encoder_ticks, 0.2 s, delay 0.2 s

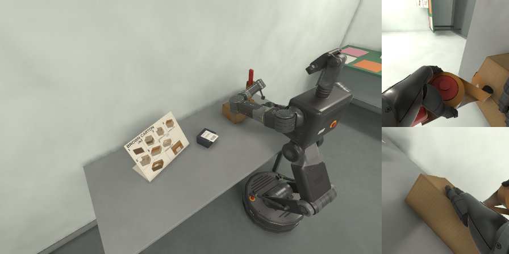R joints 22 20 -47 102 -5 -47 40, 500 -21 849, 39 17 -90, 85 32 43, 29, tips 55 104 74, 27 143 97, 4 153 102, -18 145 97, -40 123 85. L joints 79 9 -87 85 36 -45 -14, 567 -137 1025, 78 2 -63, -1 100 2, 96, tips 15 6 124, 20 -113 120, 3 -111 123, -14 -108 122, -28 -105 102. Torso joints 348. Base. Camera -394 950 1876, 67 -32 -67, -50 -86 -8
2294,2277,1509,3204,1991,1516,2503,29,55,104,74,27,143,97,4,153,102,-18,145,97,-40,123,85,2943,2146,1063,3016,2463,1539,1888,96,15,6,124,20,-113,120,3,-111,123,-14,-108,122,-28,-105,102,348,0,0,2048

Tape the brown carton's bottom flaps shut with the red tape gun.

2301,2269,1509,3205,1999,1485,2502,25,55,104,74,27,142,99,2,147,109,-18,141,101,-40,123,85,2936,2151,1062,3017,2457,1544,1892,87,16,-14,125,20,-86,126,4,-97,125,-12,-99,124,-28,-105,102,348,0,0,2048
